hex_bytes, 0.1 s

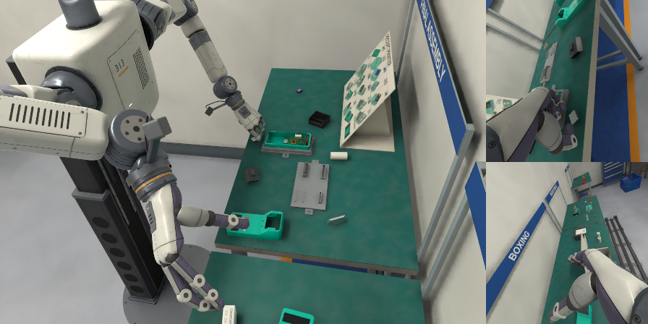R -62 459 299, 81 56 -15, -33 23 -92, 96, tips 15 -12 123, 21 106 124, 4 106 125, -13 107 122, -28 104 102. L -38 942 1167, 29 94 18, -51 -1 86, 16, tips 17 -26 106, 17 -69 107, 6 -44 74, -10 -40 66, -21 -39 60. Camera 961, -6 68 73, 100 9 0

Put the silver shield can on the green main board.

80080080080080080000080080080080080080080080080080080080080080080081A801841800800800D8D8067DF8008008237FF800800800800800800800800800
